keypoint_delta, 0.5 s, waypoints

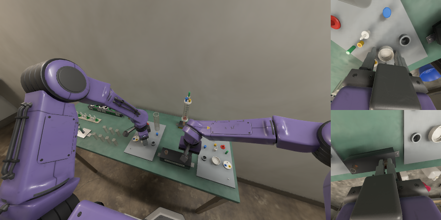R 114 563 264, 0 100 0, 95 0 -30, 11. L -133 611 383, 0 100 0, 38 0 -92, 53. Base. Camera 644, 0 68 73, 100 0 0

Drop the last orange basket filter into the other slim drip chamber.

R500502499504499500496499502 L500501499500500501500500501 B500500500
